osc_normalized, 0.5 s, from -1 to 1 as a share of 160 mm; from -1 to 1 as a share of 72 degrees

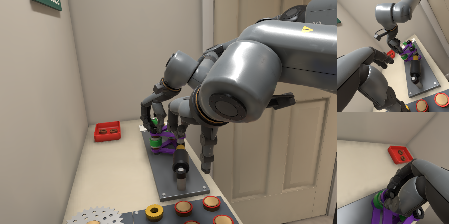R 575 -153 103, 0 0 -100, 65 -76 0, 19, tips 15 28 123, 25 63 124, 6 64 124, -14 43 57. L 517 149 183, 8 -32 -94, -25 91 -33, 96, tips 17 13 122, 29 -106 123, 6 -108 124, -13 -40 67. Base. Camera 603 582 395, -10 -95 -31, -99 12 -5

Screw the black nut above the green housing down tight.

[0.000, 0.000, 0.000, 0.000, 0.000, 0.000, 0.90, 0.000, 0.000, 0.000, 0.000, 0.000, 0.000, 0.000, 0.000, 0.000, 0.000, 0.000, 0.000, 0.000, 0.004, -0.001, 0.000, 0.000, 0.000, -1.00, 0.000, 0.000, 0.000, 0.000, 0.000, 0.000, 0.000, 0.000, 0.000, 0.000, 0.000, 0.000, 0.000, 0.000, 0.000]
